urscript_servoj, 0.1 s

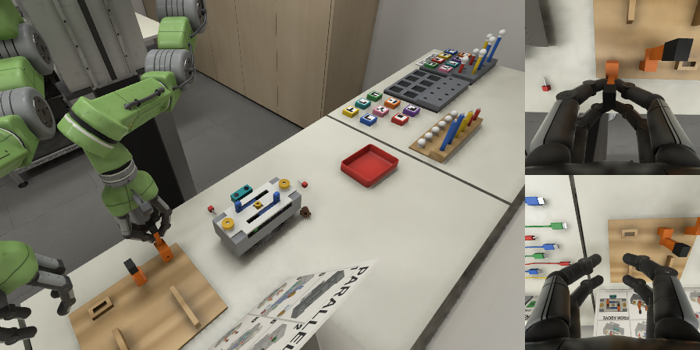R joints 21 -9 66 55 120 148 9, 486 -353 144, 1 0 -100, 0 100 0, 29, tips 19 -23 147, 18 23 146, -18 23 146, -18 -22 147. L joints -49 5 42 58 130 129 -88, 408 -158 80, 8 -1 -100, 0 -100 1, 4, tips 18 7 146, 18 -12 146, -18 -5 145, -18 5 145. Torso joints 749. Base. Camera 857 -203 582, -56 45 -69, 66 75 -6
servoj([0.3658, -0.1525, 1.1604, 0.9662, 2.0955, 2.5812, 0.1564]) # right
rq_move(195) # right
set_thumb([0.019, -0.023, 0.147]) # right
set_index([0.018, 0.023, 0.146]) # right
set_middle([-0.018, 0.023, 0.146]) # right
set_ring([-0.018, -0.022, 0.147]) # right
servoj([-0.8560, 0.0932, 0.7404, 1.0180, 2.2756, 2.2500, -1.5341]) # left
rq_move(248) # left
set_thumb([0.018, 0.007, 0.146]) # left
set_index([0.018, -0.012, 0.146]) # left
set_middle([-0.018, -0.005, 0.145]) # left
set_ring([-0.018, 0.005, 0.145]) # left
set_torso([0.749])
set_base([0.000, 0.000, 0.0000])

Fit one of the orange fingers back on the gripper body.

set_thumb([0.018, -0.023, 0.146]) # right
set_ring([-0.018, -0.023, 0.147]) # right
servoj([-0.8594, 0.0782, 0.8056, 1.0134, 2.2213, 2.3291, -1.5869]) # left
rq_move(255) # left
set_thumb([0.018, -0.014, 0.134]) # left
set_index([0.018, 0.019, 0.128]) # left
set_middle([-0.018, 0.022, 0.127]) # left
set_ring([-0.018, -0.022, 0.128]) # left
set_base([0.000, 0.000, -0.0003])
